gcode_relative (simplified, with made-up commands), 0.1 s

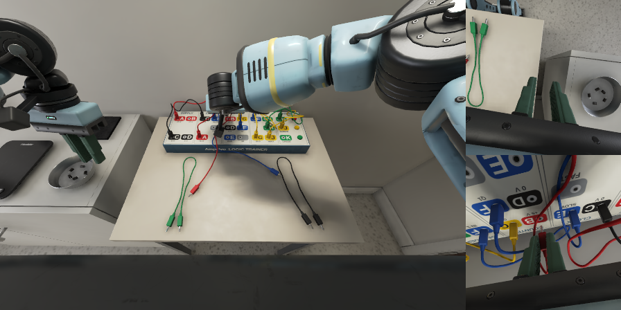R 666 19 891, 66 -1 -75, 0 100 -2, 11. L 415 320 961, -28 3 -96, 11 99 0, 22. Base. Head 0 54. Camera 200 0 1264, 59 0 -81, 0 -100 0

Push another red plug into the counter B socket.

T1 G91 G1 X0.0 Y0.0 Z0.0 A0.0 B0.0 C0.0 S0.0
